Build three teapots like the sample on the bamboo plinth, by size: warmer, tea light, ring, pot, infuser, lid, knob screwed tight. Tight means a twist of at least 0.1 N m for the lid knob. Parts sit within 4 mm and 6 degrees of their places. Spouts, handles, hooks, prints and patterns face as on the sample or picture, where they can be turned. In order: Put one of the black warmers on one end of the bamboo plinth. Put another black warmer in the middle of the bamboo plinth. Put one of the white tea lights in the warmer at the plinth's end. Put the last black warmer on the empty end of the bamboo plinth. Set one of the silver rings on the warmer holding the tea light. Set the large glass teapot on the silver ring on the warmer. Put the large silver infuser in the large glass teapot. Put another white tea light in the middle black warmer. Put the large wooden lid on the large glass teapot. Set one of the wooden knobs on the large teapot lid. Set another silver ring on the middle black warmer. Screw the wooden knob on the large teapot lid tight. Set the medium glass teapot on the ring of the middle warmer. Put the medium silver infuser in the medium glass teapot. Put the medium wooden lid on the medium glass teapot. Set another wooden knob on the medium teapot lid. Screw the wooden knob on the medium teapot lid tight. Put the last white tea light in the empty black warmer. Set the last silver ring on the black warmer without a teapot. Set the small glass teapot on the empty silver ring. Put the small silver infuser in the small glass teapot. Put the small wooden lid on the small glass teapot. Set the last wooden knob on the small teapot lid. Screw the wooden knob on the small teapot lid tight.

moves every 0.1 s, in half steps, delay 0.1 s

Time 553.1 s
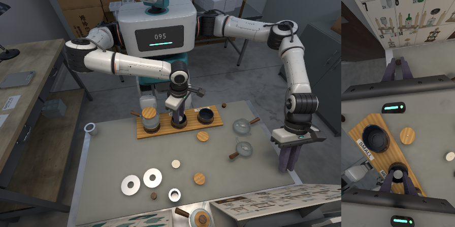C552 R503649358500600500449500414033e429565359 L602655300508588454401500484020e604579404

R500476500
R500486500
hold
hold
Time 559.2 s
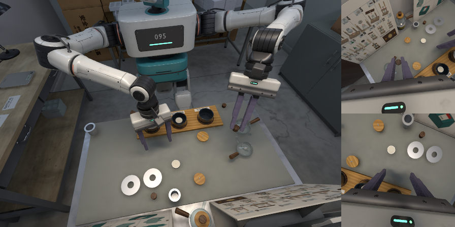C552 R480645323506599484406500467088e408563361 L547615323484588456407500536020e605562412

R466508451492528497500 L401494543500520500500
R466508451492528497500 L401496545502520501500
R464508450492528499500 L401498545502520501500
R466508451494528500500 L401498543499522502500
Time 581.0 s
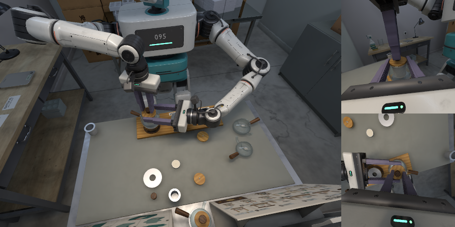C552 R470625353500600500402500520029e398548371 L468630353403512522522500598059e586609391

R500500500500394500500
R500500500500394500500e497520491
R500500500500394500500
R500502500500394500500
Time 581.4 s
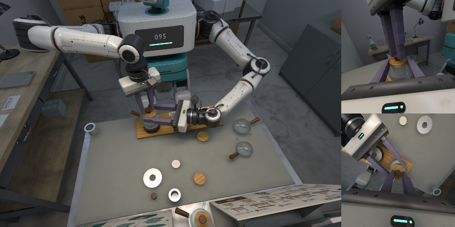C552 R471625353500600500418500443029e397553368 L468630353403512522522500598059e586609391

R500500500500394500500
R500500500500394500500e500516494
R500500500500394500500
R500500500500396500500
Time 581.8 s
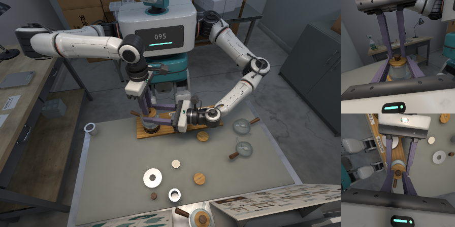C552 R470625353500600500484500401029e397557366 L468630353403512522522500598059e586609391

R500500500500396500500
R500500500500394500500e502516494
R500500500500394500500
R500500500500394500500
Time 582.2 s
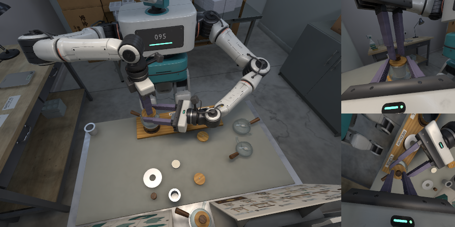C552 R471625353500600500559500419029e396562365 L468630353403512522522500598059e586609391

R500502500502394501500
R500500500499394502500e504512495
R502500501500394500500
R500500500500394500500
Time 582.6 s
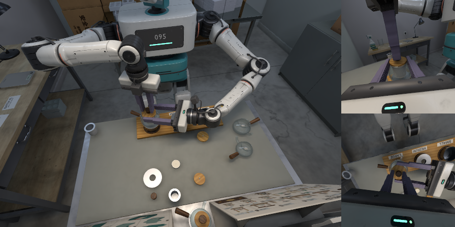C552 R471625353500600500599500486029e396566363 L468630353403512522522500598059e586609391

R500502500500394500500
R500500500500394500500e499510497
R500500500500394500500
R500500500500422500500
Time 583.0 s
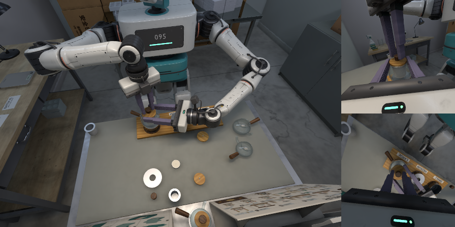C552 R471625353500600500579500562029e397569362 L468630353403512522522500598059e586609391

R500502500500464500500
R500500500
hold
R500500500499502502487
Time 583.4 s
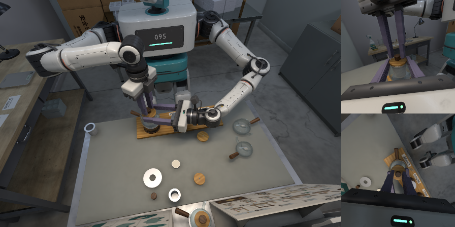C552 R471625353500600500552500585029e397571362 L468630353403512522522500598059e586609391

R500500500
R500500500500500500500
hold
hold
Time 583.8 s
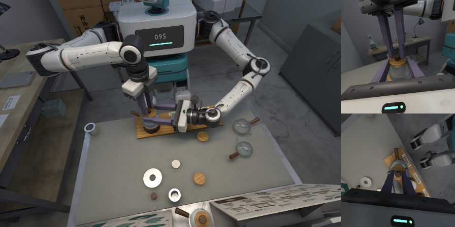C552 R471625353500600500552500585021e397570362 L468630353403512522522500598059e586609391

hold
R500500500500510500494
R500500500500550500500
R500500500500590500500
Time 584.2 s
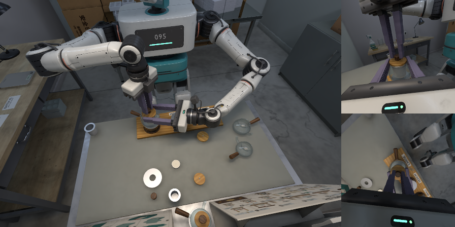C552 R471625353500600500559500581020e397570362 L468630353403512522522500598059e586609391

R500500500500606500500e496482505
R498500499500608500500
R499500497498610499500
R499500497500610500500e498482506
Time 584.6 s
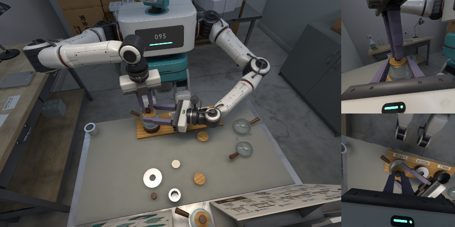C552 R471625353500600500599500515020e397567363 L468630353403512522522500598059e586609391

R498500499500610500500
R498500499499608502500
R498500499499608502500
R498500499499610502500e499478508
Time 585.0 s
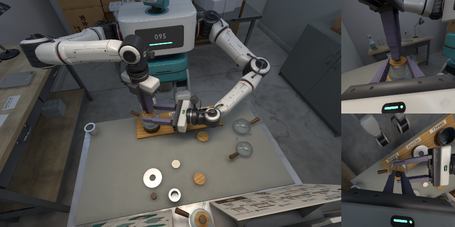C552 R471625353500600501578500438020e397564364 L468630353403512522522500598059e586609391

R498500499499610502500
R498500499499608502500
R498500499499608502500
R498500499499610502500e497476509
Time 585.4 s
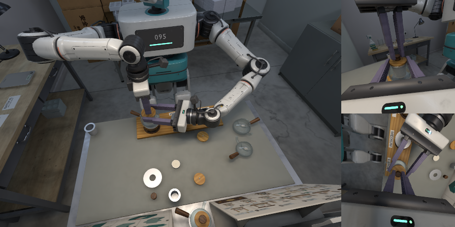C552 R471625353500600501508501400020e397560365 L468630353403512522522500598059e586609391

R498500499499610502500
R497500501499608502500
R497500501499608502500e501474511
R497500501499608502500
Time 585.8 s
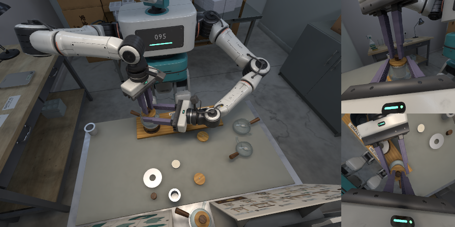C552 R471625353500600500432501427020e397555367 L468630353403512522522500597059e586609391

R497500501499610502500
R497502501499610502500
R497500501499608502500e508472513
R499500502499608502500
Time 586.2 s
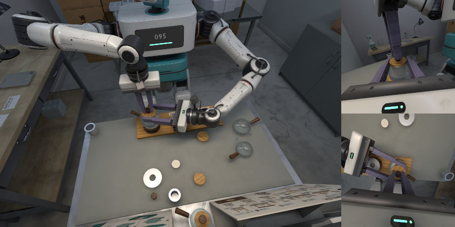C552 R471625353501600500400501500020e397550369 L468630354403512522522500597059e586609391

R499500502500608500500
R499500502500608500500e509470516
R499500502502610501500
R500500500502610501500
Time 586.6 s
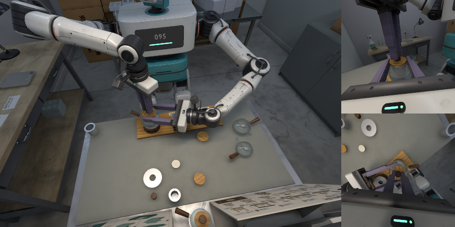C552 R471625353501600499432501573020e399544372 L468630354403512522522500597059e586609391

R500500500502608501500
R500500500500598500500
R500500500499560502500
hold
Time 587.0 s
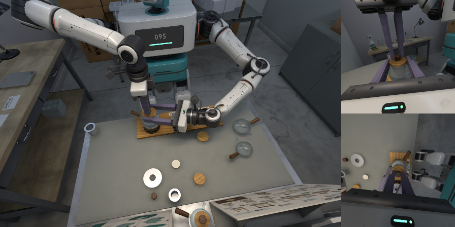C552 R471625353500600500500500600020e401538376 L468630353403512522522500598059e586609391

hold
hold
R499500502500500500510
R499500502500500500509
R500500500
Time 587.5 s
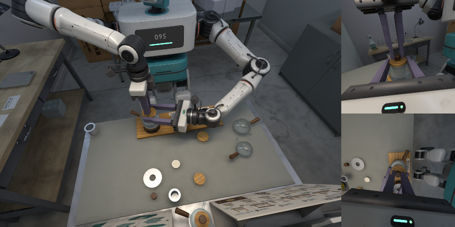C552 R471625353500600500503500600020e402538376 L468630353403512522522500598059e586609391

hold
R500500500500490500500
R500500500500450500500
R500498500500410500500e490522486
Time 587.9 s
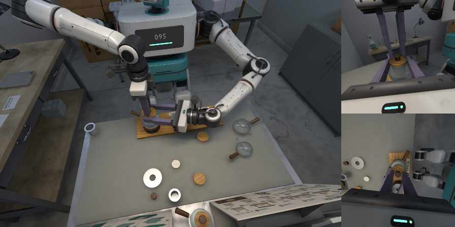C552 R471625353500600500495500600029e402538376 L468630353403512522522500598059e586609391

R500500500500394500500
R500500500500392500500
R500500500502390501500
R501500498500390500500e494524487
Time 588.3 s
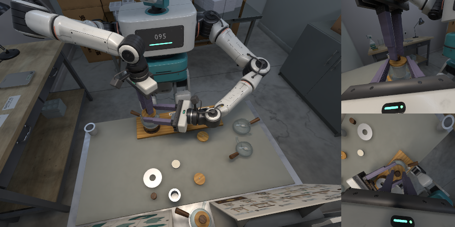C552 R471625353500600500426500567029e399544373 L468630353403512522522500598059e586609391

R500500500500392500500
R499500502500392500500
R500500500500392500500
R500502500500390500500
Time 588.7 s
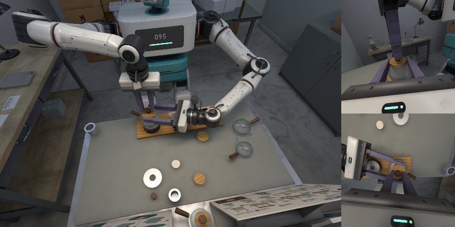C552 R471625353500600500400500491029e398549370 L468630353403512522522500598059e586609391

R500500500500390500500e497520491
R500500500500392500500
R500500500500392500500
R500502500500392500500
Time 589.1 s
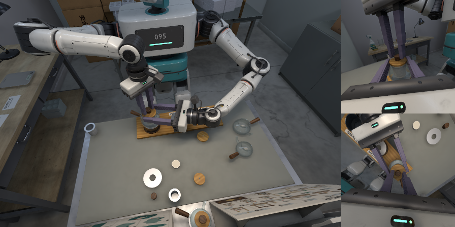C552 R471625353500600500439500421029e397554367 L468630353403512522522500598059e586609391

R501500498500392500500e498518493
R500500500502390501500
R500500500502390501500
R500500500500392500500
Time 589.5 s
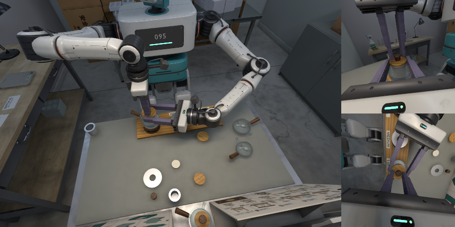C552 R471625353500600500517500401029e397559365 L468630353403512522522500598059e586609391

R500500500500392500500e499514496
R500500500500390500500
R500500500500390500500
R500500500500392500500
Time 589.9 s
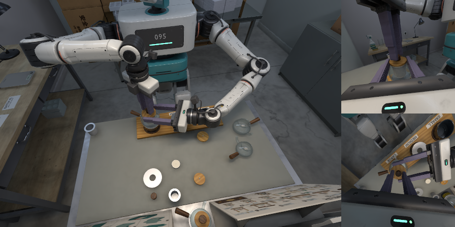C552 R471625353500600500584500445029e397563364 L468630353403512522522500598059e586609391

R500500500500392500500e501512496
R500500500500390500500
R500500500500390500500
R500500500500392500500
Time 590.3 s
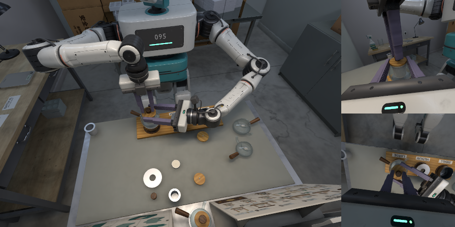C552 R471625353500600500597500524029e396567363 L468630353403512522522500598059e586609391

R500502500500392500500e503510497
R500502500499402502500
R500500500500440500500
R502500501500480500500
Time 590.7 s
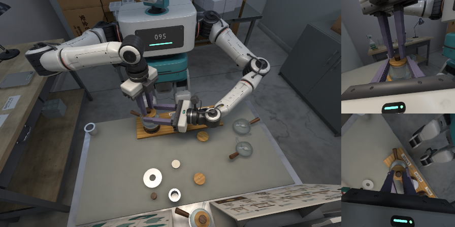C552 R471626353500600500555500583029e397570362 L468630353403512522522500598059e586609391

R500500500
hold
R498500499500500500487
hold
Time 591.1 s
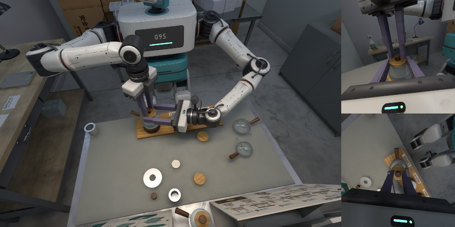C552 R471626353500600500552500585029e397570362 L468630353403512522522500598059e586609391

hold
hold
hold
R500500500
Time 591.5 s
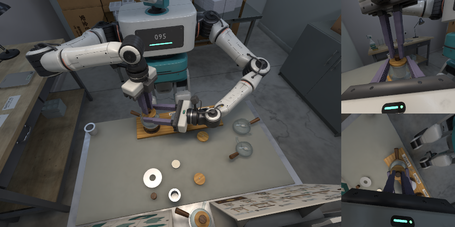C552 R471626353500600500552500585020e397570362 L468630353403512522522500598059e586609391

R500500500500502500500
R500500500500530500494
R500500500500572500500
R500500500500600500500
R500500500500608500500e501482504
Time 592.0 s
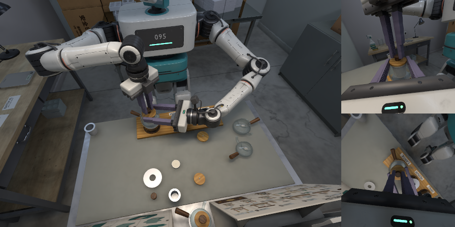C552 R471626353500600500572500569020e397570362 L468630353403512522522500598059e586609391

R498500499500608500500
R499500497500610500500
R499500497499610502500
R499500497499608502500e500478506
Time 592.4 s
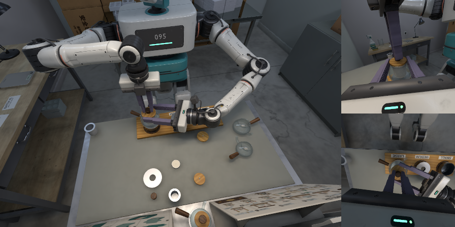C552 R471626353500600501599500484020e397566363 L468630353403512522522500598059e586609391

R498500499499608502500
R496500499499610502500
R498500499499610502500
R498500499499610502500e499478508
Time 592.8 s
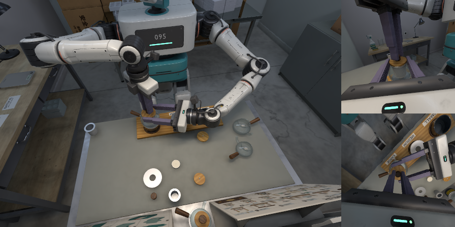C552 R471625353500600501564500423020e397563364 L468630353403512522522500598059e586609391

R496500499499608502500
R496500499499608502500
R496500499499610502500
R497500501499610502500e501474509
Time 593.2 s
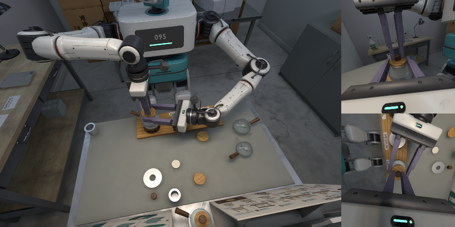C552 R471626353501600500487501401020e397559366 L468630353403512522522500598059e586609391

R497500501499608502500
R497500501499608502500
R497500501499610502500
R497500501499610502500e506472513
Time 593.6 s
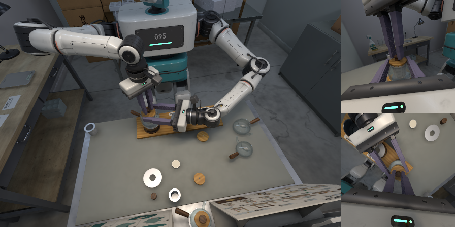C552 R471625353501600500419500442020e397554368 L468630354403512522522500597059e586609391

R499500502500608500500
R499500502500608500500
R499500502502608501500e510470514
R499500502502608501500
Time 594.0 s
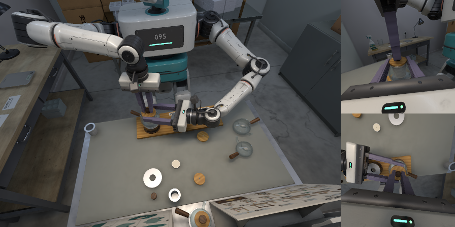C552 R471626353501600500402501520020e398549370 L468630354403512522522500597059e586609391

R499500502499610502500
R499500502499610502500
R500500500502608501500
R500500500502608501500
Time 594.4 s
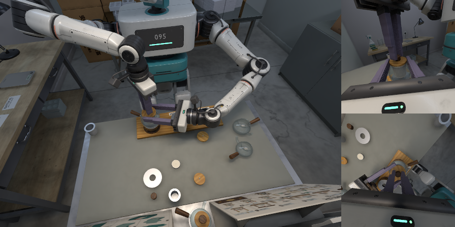C552 R471626353500600499449501586020e400542373 L468630354403512522522500597059e586609391

R500500500500580500500
R499500502500536500500
hold
R500500500
